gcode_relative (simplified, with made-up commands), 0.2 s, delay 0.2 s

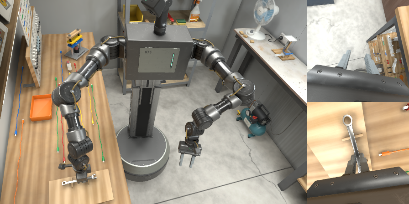R 594 -409 881, 0 0 -100, -99 -15 0, 13. L 600 117 973, 45 -12 -88, -26 -97 0, 43. Base. Camera 1135 -258 2050, -66 18 -73, 14 98 12

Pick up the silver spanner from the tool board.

T1 G91 G1 X-0.5 Y1.1 Z13.6 A0.0 B0.0 C0.0 S7.0
